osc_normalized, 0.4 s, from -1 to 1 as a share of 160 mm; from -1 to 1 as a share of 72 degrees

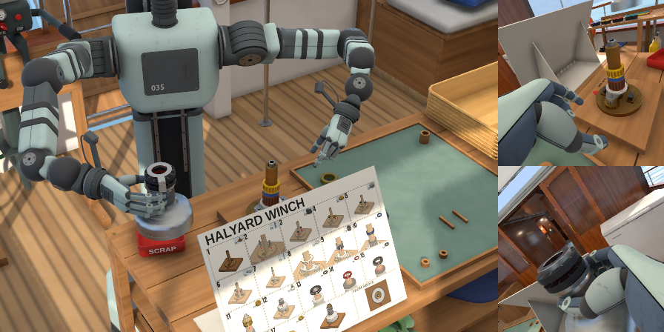R 677 -82 287, -4 100 -7, 100 5 1, 45, tips 12 11 104, 17 68 105, 3 68 105, -11 69 102. L 425 312 134, -3 -56 -83, -97 20 -10, 37, tips 13 -5 104, 12 -73 106, 5 -36 62, -8 -34 55. Base. Camera 1838 -141 1172, -79 16 -59, 20 98 0

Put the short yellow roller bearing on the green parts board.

[0.001, -0.004, 0.001, 0.000, 0.000, 0.000, 0.26, 0.000, 0.000, 0.000, 0.000, 0.000, 0.000, 0.000, 0.000, 0.000, 0.000, 0.000, 0.000, 0.173, -0.245, 0.024, -0.188, 0.050, 0.331, 0.08, 0.000, 0.000, 0.000, 0.000, 0.000, 0.000, 0.000, 0.000, 0.000, 0.000, 0.000, 0.000, 0.000, 0.000, 0.000]
